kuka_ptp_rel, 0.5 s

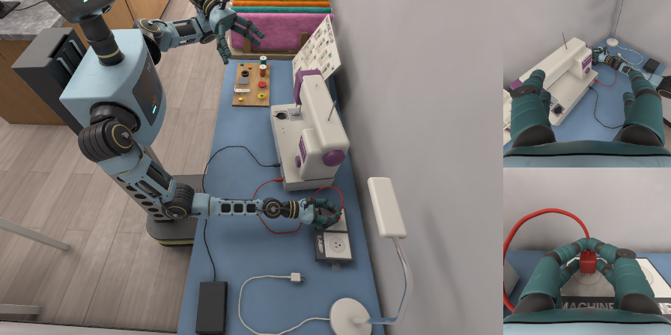R joints 20 13 -5 66 -46 -5 148, 710 -324 90, 99 -9 -12, -8 -100 4, 0, tips 18 -3 130, 19 6 130, -19 18 131, -19 -16 131. L joints 59 48 -19 138 -100 83 -66, 415 88 448, 57 -65 -50, -76 -65 -2, 112, tips 19 66 131, 19 -66 131, -19 -66 131, -19 66 131. Torso joints 670. Base. Camera 429 -621 867, 0 54 -84, 100 -3 -2

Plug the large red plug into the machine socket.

R: PTP_REL {A1 1.03, A2 -3.78, A3 5.22, A4 -3.88, A5 -3.33, A6 4.09, A7 -2.45}
L: PTP_REL {A1 0.08, A2 -0.18, A3 -0.34, A4 -0.40, A5 -0.21, A6 -0.06, A7 -0.22}
